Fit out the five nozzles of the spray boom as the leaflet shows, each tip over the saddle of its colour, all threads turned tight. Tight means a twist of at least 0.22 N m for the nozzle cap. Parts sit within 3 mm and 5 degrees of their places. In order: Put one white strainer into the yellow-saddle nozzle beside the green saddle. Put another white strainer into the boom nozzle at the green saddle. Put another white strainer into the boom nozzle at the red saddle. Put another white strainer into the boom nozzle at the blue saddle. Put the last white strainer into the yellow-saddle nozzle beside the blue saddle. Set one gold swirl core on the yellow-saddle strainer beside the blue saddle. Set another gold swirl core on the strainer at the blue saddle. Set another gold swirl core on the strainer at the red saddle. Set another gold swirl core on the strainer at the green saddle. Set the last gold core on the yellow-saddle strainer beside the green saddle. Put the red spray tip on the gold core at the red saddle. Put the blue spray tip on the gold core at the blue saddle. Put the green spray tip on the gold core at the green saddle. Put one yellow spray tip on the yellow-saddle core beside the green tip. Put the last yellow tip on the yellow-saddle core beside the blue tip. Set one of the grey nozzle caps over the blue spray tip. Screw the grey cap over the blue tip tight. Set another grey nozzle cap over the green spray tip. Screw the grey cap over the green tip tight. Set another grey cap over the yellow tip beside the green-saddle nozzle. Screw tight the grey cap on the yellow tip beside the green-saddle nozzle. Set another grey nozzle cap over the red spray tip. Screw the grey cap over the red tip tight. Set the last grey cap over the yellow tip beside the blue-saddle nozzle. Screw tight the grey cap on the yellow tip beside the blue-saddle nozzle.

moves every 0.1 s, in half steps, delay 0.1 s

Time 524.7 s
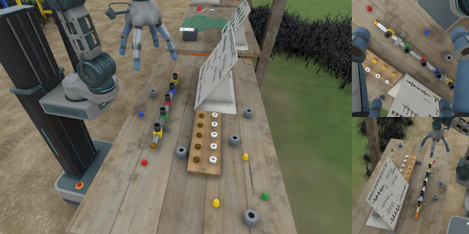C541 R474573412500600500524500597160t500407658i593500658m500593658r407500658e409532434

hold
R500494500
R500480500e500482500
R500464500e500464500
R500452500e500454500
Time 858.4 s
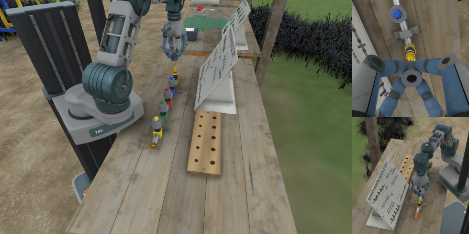C541 R495606487500600500465500594028t500478658i525500657m500525657r478500657e464534422

R501542499i478502489m502477488r519502490
R501554499i478502489m502477488r519502490
R501550499i478502489m502477488r519502490
R501540499i478502489m502477488r519502490e501518504
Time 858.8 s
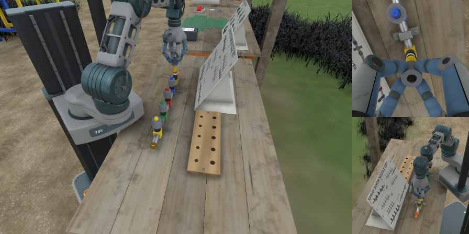C541 R495615487500600500465500594028t500478658i525500657m500525657r478500657e464537424

R500528500i478502489m502477488r519502490
R499524499i478502489m503477488r519502491
R499524499i478502489m503477488r519502491
R500526500i478502489m503477488r519502491
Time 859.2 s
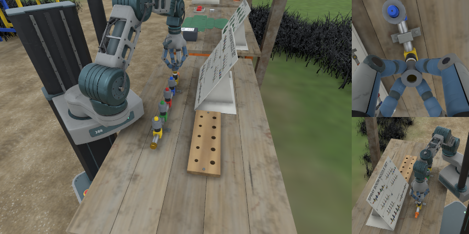C541 R495621487500600500465500594028t500478658i525500657m500525657r478500657e464539424

R500524500i478502489m503476488r519502490
R500522500i478502489m503476488r519502490
R500516500i478502489m503476488r519502491
Ri477502489m503477488r518502491
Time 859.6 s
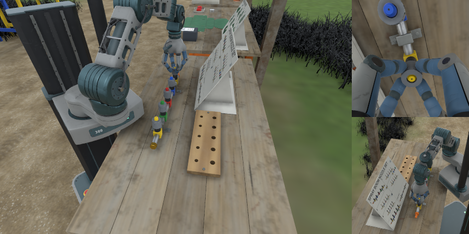C541 R496626487500600500465500594028t500478658i525500657m500525657r478500657e465540425

Ri478502489m503477488r518502490
Ri478502489m503476488r519502491
Ri478502489m503477488r519502491
R499504499500506500500i478502489m503477488r518502491
R500504500499544499500i478502489m503477488r519502491
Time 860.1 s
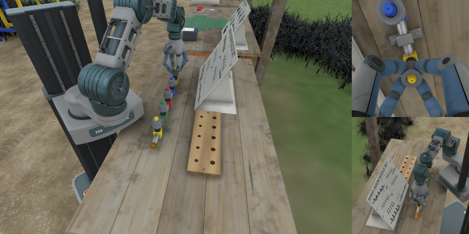C541 R496626487500600500467500594028t500478658i525500657m500525657r478500657e465540425

R500504500499586499500i478502489m503477488r519502491
R500504500500608500500i478502489m503477488r518502490
R500504500500614500500i478502489m503477488r518502490
R500504500500614500500i478502489m503477488r518502491
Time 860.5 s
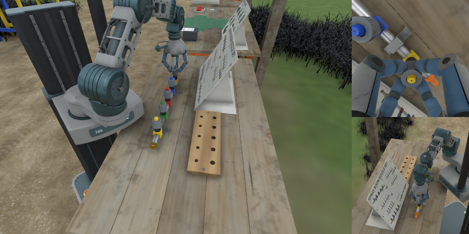C541 R495627487500600500533500594028t500478658i525500657m500525657r478500657e465540425

R501504501500614500500i478502489m503477488r518502491e499510499
R501504501500614500500i478502489m503477488r518502491
R501504501500616500500i478502489m503477488r518502491
R503504503500616500500i478502489m503477488r518502491
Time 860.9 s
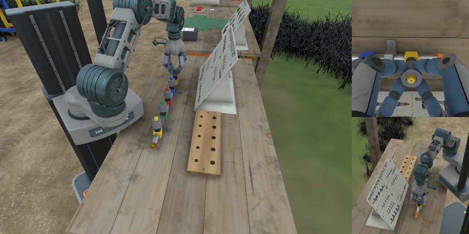C541 R495627487500600500591500541028t500478658i525500657m500524657r478500657e465541425

R504504502501616499500i478502489m503477488r518502491
R504504502501614499500i478502489m503477488r518502491
R504504502500614500500i478502489m503477488r518502491e501508501
R506504500500616500500i478502489m503477488r518502491
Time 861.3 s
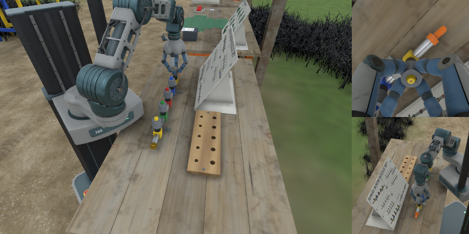C541 R495627487500600500596500473028t500478658i525500657m500524657r478500657e464541425

R506504500500616500500t501513494i478502489m503477488r518502491
R504504499500616500500i478502489m503477488r519502491
R504504499500614500500t501513494i478502489m503477488r519502491
R506504497500614500500i478502489m503477488r519502491e499510496
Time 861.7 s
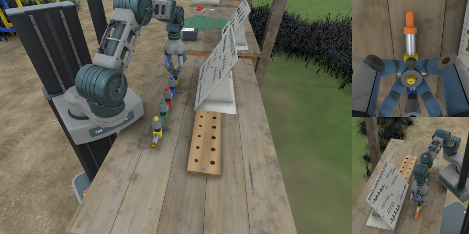C541 R495627487500600500538501407028t500478658i525500657m500524657r478500657e464542425

R506504497499608499500t501513494i478502489m503477488r519502491
R504504496499572499500i478502489m503477489r519502491
Ri478502489m503477489r519502491
Rt501513494i478502489m503477488r519502491
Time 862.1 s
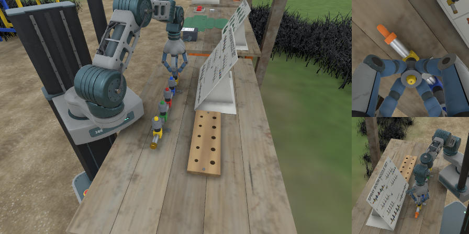C541 R495627487500600500488500401028t500478658i524500657m500524657r478500657e464543425

R504504496500502500500t501513494i478502489m503477488r519502491
Rt501513494i478502489m503477488r519502491
Rt501513494i478502489m503477488r519502491
Rt500507497i489501495m502488495r510501496
Rt500501500i499500500m500501500r501500500
Rt500498500i502500500m500502500r498500500
Rt500496500i504500500m500504500r496500500
Rt500493500i506500500m500505500r495500500
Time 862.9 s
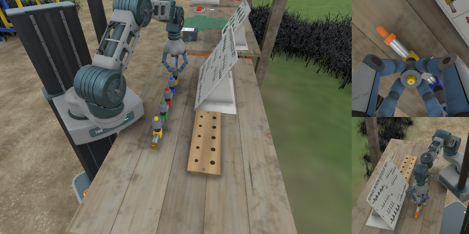C541 R495627487500600500487500401033t500475658i527500657m500527657r474500658e464543425

Rt500494499i504500500m500503500r495500499
Rt500497499i501500500m500501500
Rr499500500
R500500500500476500500t500501500
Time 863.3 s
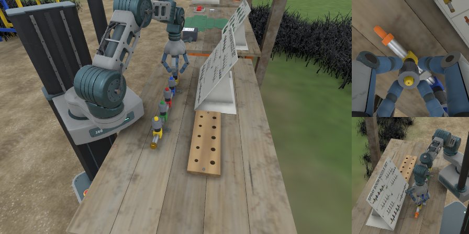C541 R496627487500600500487500401041t500470657i530500657m500530658r470500657e464543424

R500500500500434500500
R500500500500402500500
R499498501500390500500
R497500500499386501500
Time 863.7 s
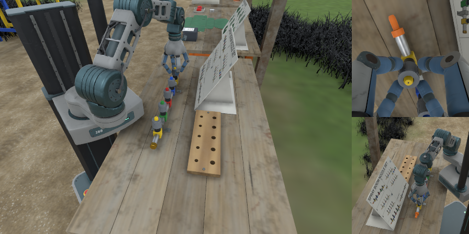C541 R496627487500600500545500411040t500471657i530500657m500530657r470500657e464542425

R500500500499386501500e501502501
R501500499500388500500
R500500500500388500500
R497500500500388500500
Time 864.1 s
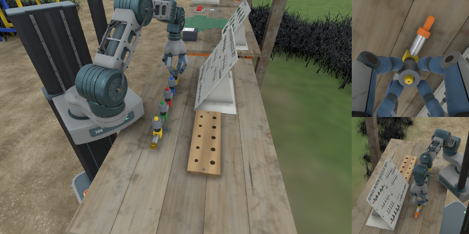C541 R495627487500600500596500471040t500471657i530500657m500530657r470500657e465542425

R500500500500388500500
R500500500500388500500e499500499
R500500500500388500500
R500500500500388500500
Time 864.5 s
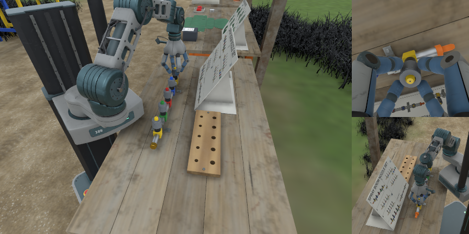C541 R495627487500600500587500548040t500471657i530500657m500530657r470500657e465541425

R500500500500388500500
R500498500500388500500
R500500500500388500500e500502500
R500500500500388500500
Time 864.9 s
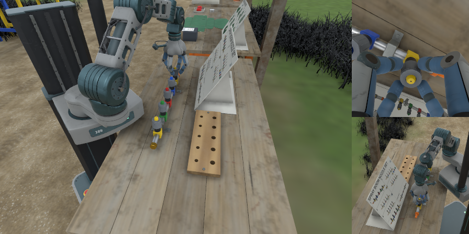C541 R496627487500600500526500597040t500471657i530500657m500530657r470500657e465541425

R499500499500388500500
R500498500500388500500
R500500500499388499500
R500500500499388499500
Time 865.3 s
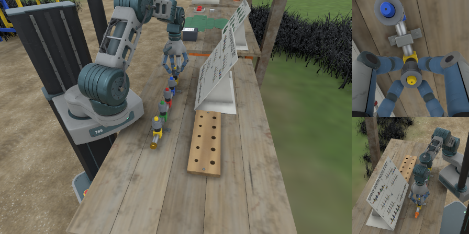C541 R496627487500600500458500591040t500471657i530500657m500530657r470500657e465540425

R499500501500388500500e499502499
R499500499500388500500
R499500499500388500500
R500500500500386500500
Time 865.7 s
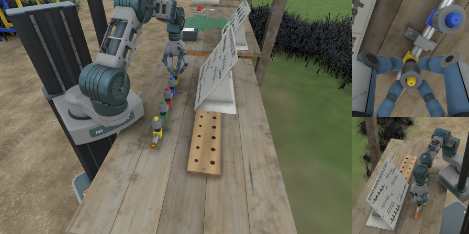C541 R495627487500600500403500523040t500471657i530500657m500530657r470500657e465540425

R500500500500386500500
R500500500500388500500
R500498500500388500500
R500500500500412500500
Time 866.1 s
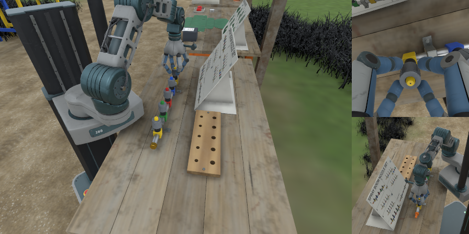C541 R495627487500600500416500445040t500471657i530500657m500530657r470500657e466539426

R500500500500454500500e497506497
hold
R499500499
hold
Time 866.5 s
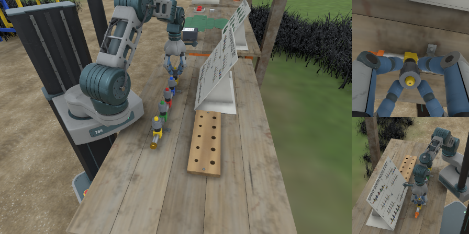C541 R495627487500600500429500429040t500471657i530500657m500530657r470500657e465540426

Rt500504500i496500500m500495500r505500500
hold
Rt500504500i496500500m500495500r505500500
Rt500504500i496500500m500495500r505500500
Rt500504500i496500500m500495500r500500499
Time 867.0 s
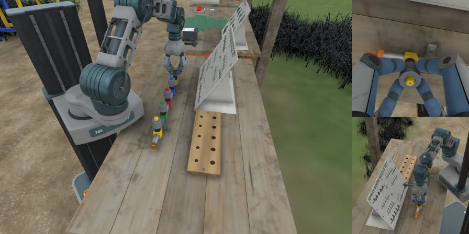C541 R495627487500600500429500429031t500475657i525500657m500525658r474500658e465540425

Rt500499500i496500500m500500499r499500499
Rt500502499i498500499m500495498r505500498
Rt500507496i491500495m500487494r514500495
R500500500500508500500t500511495i486500493m500483492r518500493
R500500500500544500500t500510496
R501498499500586500500m500484493
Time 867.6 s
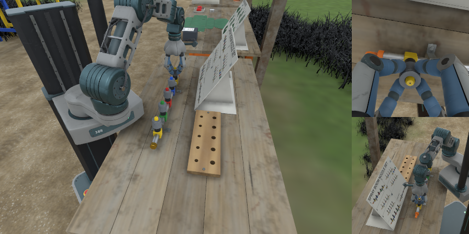C541 R495627487500600500425500433028t500477657i523500656m500524657r476500657e465540426

R501498499501608499500t500510496i486500494m500483493r517500493
R501500499500612500500t500511495i484500492m500481491r519500491
R501500499500612500500t500512494i482500491m500479489r521500490
R503500500499614499500t500513494i481500490m500478489r522500489
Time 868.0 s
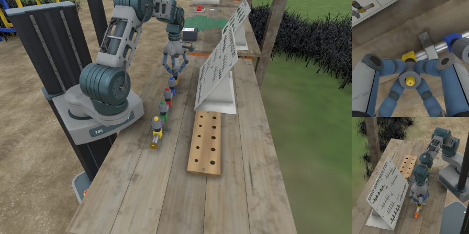C541 R495628487500600500400500502027t500477657i522500656m500524657r476500657e465539425

R503498500499614499500e496508498
R503498500500614500500
R503498500500612500500
R503500500500612500500
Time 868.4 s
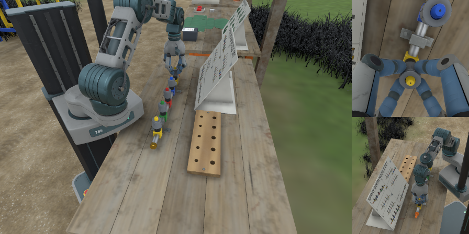C541 R495628487500600500432500574027t500477656i523500656m500523657r476500657e465540425

R503498500500614500500
R503498500500614500500
R504500499500614500500
R504498499500614500500e499508496
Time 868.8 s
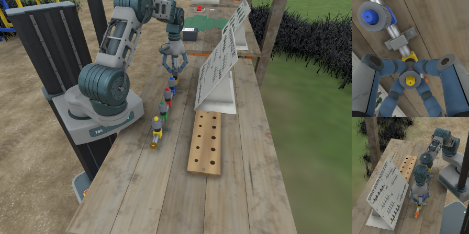C541 R495628487500600500506500600027t500477656i523500656m500523657r476500657e465540425

R504498499500612500500
R503498497500612500500
R503498497500614500500
R503498497500614500500
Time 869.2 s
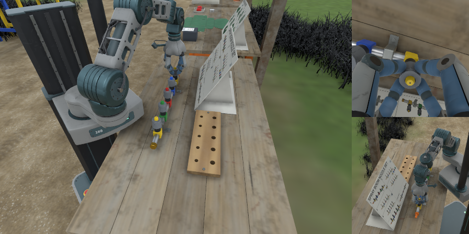C541 R495628487500600500576500565027t500477656i523500656m500523657r476500657e465541425

R503500497500614500500
R503500497500614500500e500508500
R503498497500614500500
R503498497500612500500
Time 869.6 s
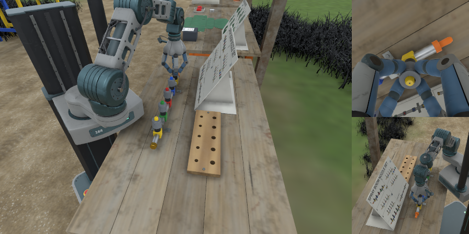C541 R495628487500600500599500490027t500477657i523500656m500523657r476500657e464542425

R503500497500612500500
R502498496500614500500
R502498496500614500500
R500500497500612500500e497508497
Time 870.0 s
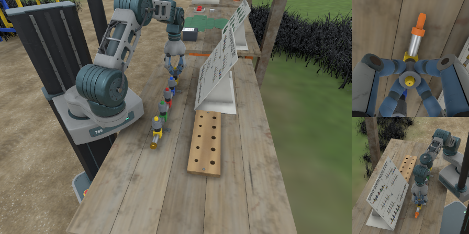C541 R495628487500600500562500421027t500477657i522500656m500523657r476500657e465542425

R500498497500612500500
R500498497500606500500
R501500499500568500500
R501498499500528500500
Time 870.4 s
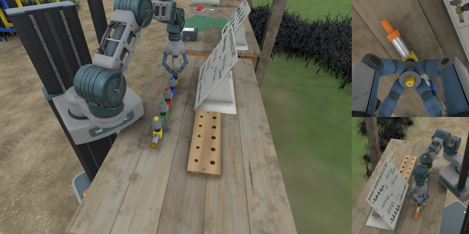C541 R495628487500600500498500400027t500477657i522500656m500523657r476500657e464543425

Rt500511496i484500493m499481491r518500492
Rt500512495i482500491m499479490r520500491
Ri481500491m499478489r521500490
Rt500507497i490500495m500489495r511500495
Rt500500499i501500500m500501500r500500499
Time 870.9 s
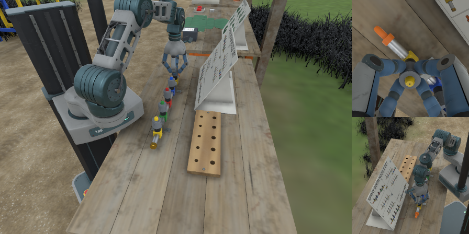C541 R495628487499600500486500401028t500477657i523500656m500524657r475500657e465543425

Rt500498500i502500500m500502500r498500500
Rt500496500i504500500m500504500r496500500
hold
R499500499
Rt500499500i502500500m500502500
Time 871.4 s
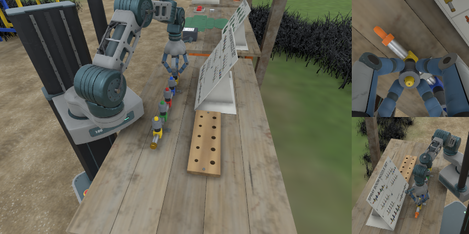C541 R496628487500600500486500401036t500473657i526500657m500527658r472500658e464543425

Ri502500501m500502500
R500500500500476500500t500499501
R500500500500434500500i502500501
R500500500500400500500t500499500
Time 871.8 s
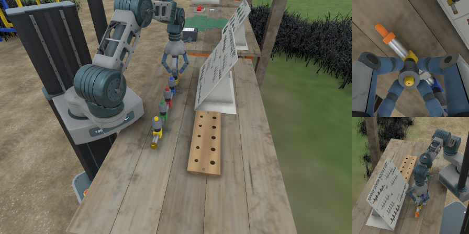C541 R496628487500600500506500400039t500471658i528500657m500529658r471500658e465543425

R500500500500388500500i501500500
R499500501500386500500e499502501
R500500500500388500500
R500498500500388500500
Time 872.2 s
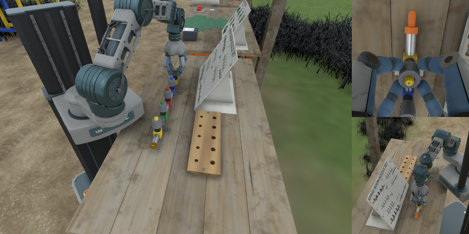C541 R495628487500600500576500435040t500471657i529500658m500529658r471500658e465543425

R500498500500388500500
R500500500500386500500
R499500499500386500500
R500500500500388500500e499502499
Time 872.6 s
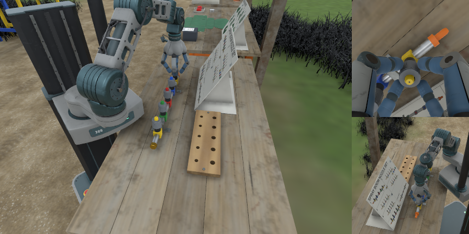C541 R496628487500600500600500501040t500471657i529500658m500529658r471500658e465542425

R500500500500388500500
R500500500499388501500
R500500500499388501500
R500500500500386500500
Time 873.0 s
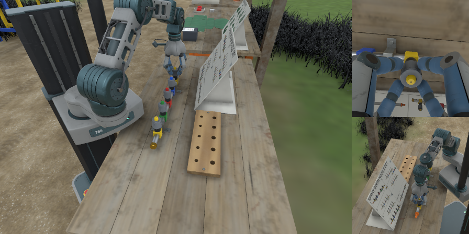C541 R496628487500600500562500579040t500471657i529500658m500529658r471500658e465541425

R499498499500386500500
R500498500500388500500e499502499
R501500501500388500500
R500502500500388500500
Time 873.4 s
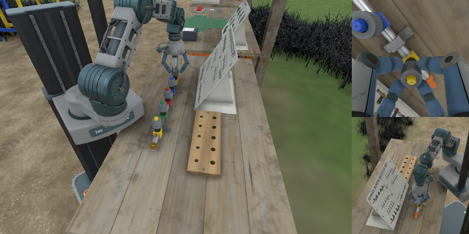C541 R496628487500600500485500599040t500471657i529500658m500529658r471500658e465541425

R499500499500388500500
R500500500500388500500
R500498500500386500500
R499500499500386500500
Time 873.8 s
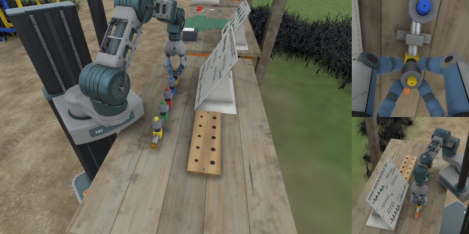C541 R496628487500600500418500558040t500471657i529500658m500529658r471500658e465540425

R499500499500388500500e499500499
R500500500500388500500
R499500501500388500500
R500500500500388500500
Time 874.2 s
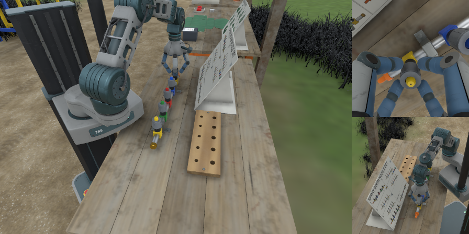C541 R495628487500600500402500481040t500471657i529500658m500529658r471500658e465539426

R500498500501386499500
R500498500501410499500e496502496
R500500500500454500500
hold
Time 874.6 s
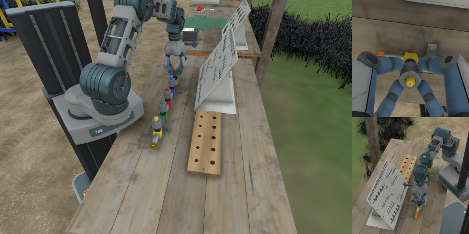C541 R495628487500600500430500429040t500471657i529500658m500529658r471500658e465540425

R500500500
hold
Rt500504500i495500500m500495500r505500500
hold
Rt500504500i495500500m500495500r505500500
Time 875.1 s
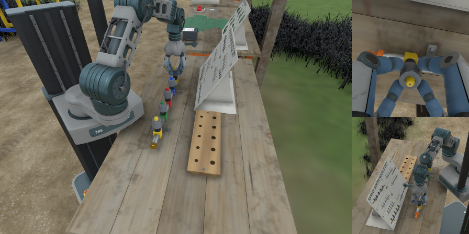C541 R495628487500600500430500428038t500472657i529500658m500529658r472500658e465540426

Rt500504500i495500500m500495500r500500499
Rt500504501i495500500m500499500
Rt500501500i499500499m500498499r503500499
Rt500505497i492500496m500490495r512500496
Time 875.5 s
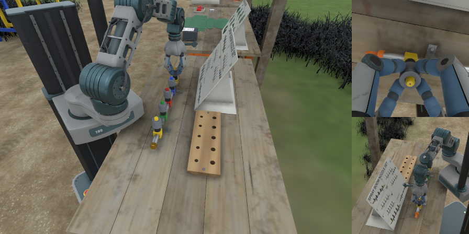C541 R495628487500600500430500429030t500476658i523500658m500525658r474500657e465540425

Rt500509495i486500493m500483492r518500493
R500500500500508500500i485500493
R500500500500544500500
R500498500500586500500
R500498500500608500500t500509496i485500493m500483493r517500493
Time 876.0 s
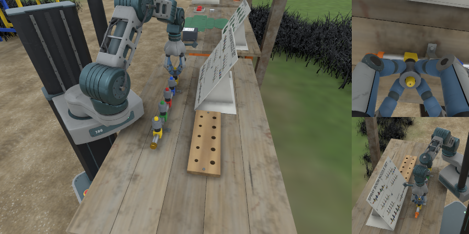C541 R495628487500600500417500444028t500477657i522500657m500524657r476500657e465540426

R500500500500612500500t500510495i483500491m500481491r519500491
R500500500499612499500t500512494i480500490m500479490r521500490
R501500499499614499500m500478489e497506500
R503498500500614500500
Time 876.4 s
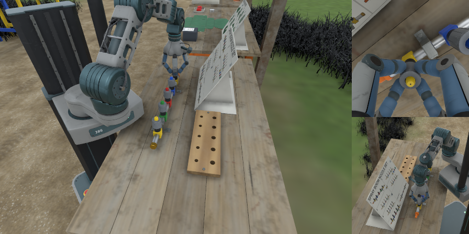C541 R495628487500600500402500520027t500477656i522500657m500524657r476500657e465540426

R503498500500614500500
R503500500500612500500
R503498500500614500500
R503498500500614500500e500508500
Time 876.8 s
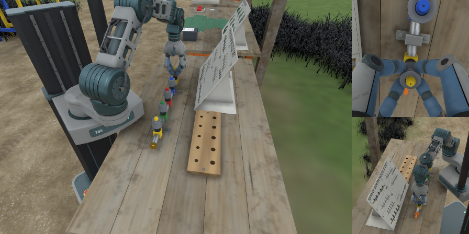C541 R495628487500600500447500585027t500477656i522500657m500524657r476500657e465540425

R503500500500614500500
R503498500499612499500
R504498499500612500500
R504500499500614500500
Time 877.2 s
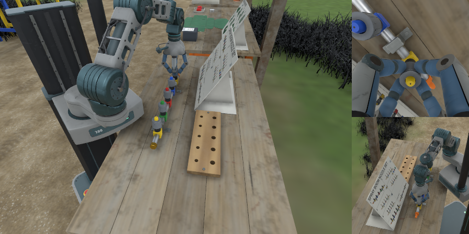C541 R495628487500600500524500597027t500477656i522500657m500523657r476500657e465541425

R504498499500614500500
R504498499500614500500e499508496
R503500497500614500500
R503498497500614500500
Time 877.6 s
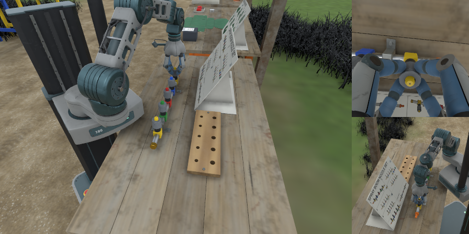C541 R495628487500600500587500549027t500477656i522500657m500523657r476500657e465542425

R503500497500614500500
R503500497500614500500
R503498497500614500500
R503498497500612500500
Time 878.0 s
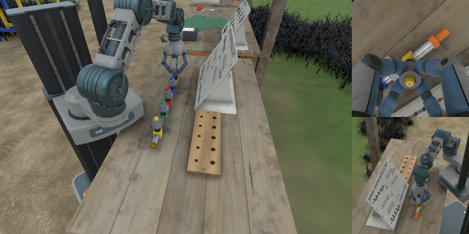C541 R495628487500600500596500471027t500477656i522500657m500523657r476500657e465542425

R502498496500612500500e499510499
R502500496500614500500
R502500496500614500500
R500500497500614500500
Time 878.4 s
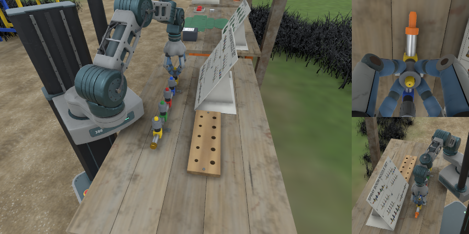C541 R495628487500600500545500411027t500477656i522500657m500523657r476500657e464543425

R500498497500606500500
R500498497500568500500
R500498497500528500500
hold
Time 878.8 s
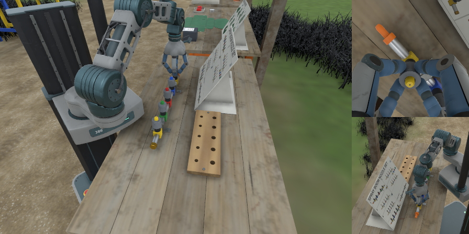C541 R495628487500600500488500401027t500477656i522500657m500523657r476500657e464543425

hold
Rt500509496i484500492m500484492r516500493
Rt500503499i495500498m500494498r505500498
Rt500499500i501500500m500501500r499500500
Rt500497500i503500500m500503500r497500500
Rt500496500i504500500m500504500r496500500
